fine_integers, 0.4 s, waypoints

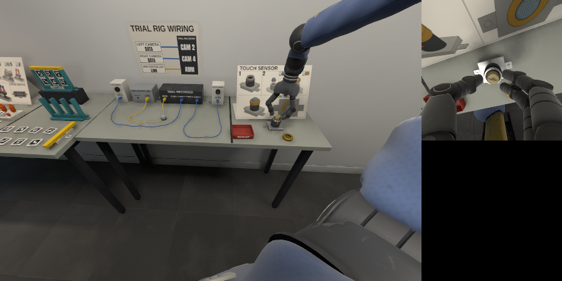R 619 -670 91, 1 0 -100, -73 -68 -1, 36, tips 0 -29 176, 15 30 177, -15 29 177. Base. Camera 130 -44 548, 67 -31 -68, -43 -90 0
61904,-66957,9088,-28733,12570,-56,3611,0,-2935,17569,1517,2983,17728,-1517,2870,17747,0,0,0

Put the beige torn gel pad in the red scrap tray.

61875,-66894,8651,-28678,12651,-120,4013,0,-3167,17665,1517,3055,17799,-1517,3018,17819,9,-6,-3
